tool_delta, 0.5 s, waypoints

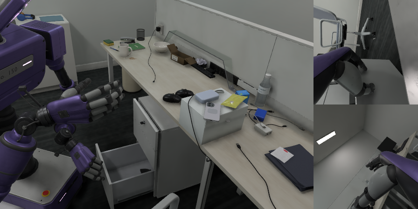R -223 525 962, 56 -16 81, 78 -24 -58, 168, tips 26 -19 216, 37 182 218, 7 183 219, -22 184 213, -49 181 180. L -321 1274 1123, 64 74 20, -38 8 92, 40, tips 29 -37 218, 27 -130 219, 11 -76 129, -17 -70 116, -37 -68 104. Camera 1565, 2 54 84, 100 -4 0

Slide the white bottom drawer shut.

R500500501500500500500t500500500 L415533573492500490503t497503500i500500500m500500500r500500500l500500499
